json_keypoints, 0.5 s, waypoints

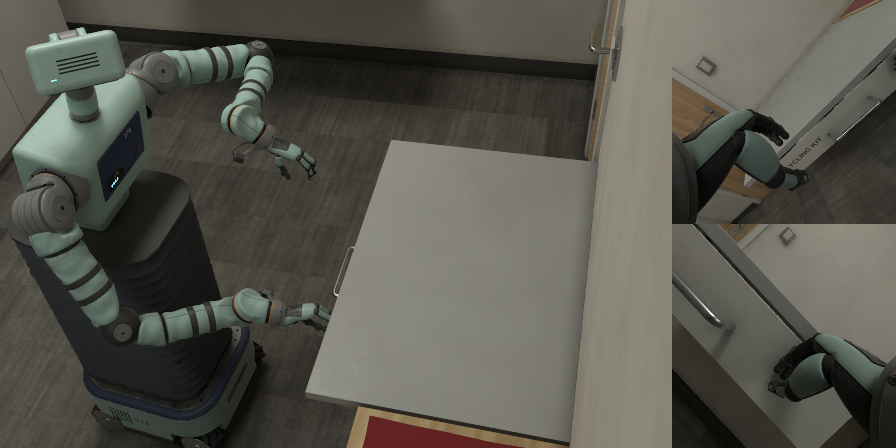R 606 -77 697, 59 14 -80, 77 19 60, 10, tips 12 28 104, 18 51 105, 4 51 106. L 447 207 893, 20 3 -98, -98 -10 -20, 48, tips 13 -9 104, 18 -70 105, 4 -69 105. Base. Camera 1181 -1142 2320, -30 62 -73, 94 34 -10
{"right": {"points": [535.8, -94.6, 792.5, 594.5, -80.2, 687.8, 618.1, -74.4, 706.2], "thumb": [12.2, 27.8, 104.5], "index": [17.6, 50.7, 105.1], "middle": [3.6, 51.0, 105.5]}, "left": {"points": [423.7, 204.4, 1010.6, 414.2, 204.1, 886.2, 480.6, 210.8, 899.7], "thumb": [12.8, -8.8, 104.2], "index": [17.9, -69.6, 105.4], "middle": [3.5, -69.4, 105.5]}, "base": [0.0, 0.0, 0.000]}

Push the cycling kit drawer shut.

{"right": {"points": [543.7, -92.3, 794.8, 598.1, -78.5, 686.8, 629.5, -70.6, 711.2], "thumb": [12.2, 27.7, 104.5], "index": [17.6, 50.6, 105.0], "middle": [3.5, 72.5, 108.8]}, "left": {"points": [423.5, 204.5, 1010.9, 413.8, 204.1, 886.5, 480.4, 210.9, 900.0], "index": [18.0, -70.1, 105.3], "middle": [3.6, -69.6, 105.5]}}
